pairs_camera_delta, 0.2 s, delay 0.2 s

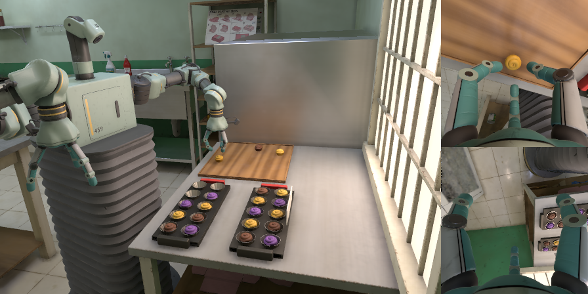R -381 72 838, 5 93 35, 81 -25 53, 142, tips 0 -82 147, 71 41 147, -71 41 147. L -9 2 1537, 5 93 35, 57 26 -78, 49, tips 0 33 147, 28 -16 147, -28 -17 147. Base. Camera 623, -5 -93 -35

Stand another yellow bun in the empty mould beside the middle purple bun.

R: position x=+0 y=+0 z=+0 rotation rx=+0.0 ry=+0.0 rz=+0.1 | L: position x=+1 y=+3 z=+7 rotation rx=+0.1 ry=+0.0 rz=+0.0 grip=-1 thumb thumb_x=+0 thumb_y=+0 thumb_z=+0 index index_x=+1 index_y=+0 index_z=+0 middle middle_x=+0 middle_y=+0 middle_z=+0 | base forward=+0 left=+0 turn_left=+0.0
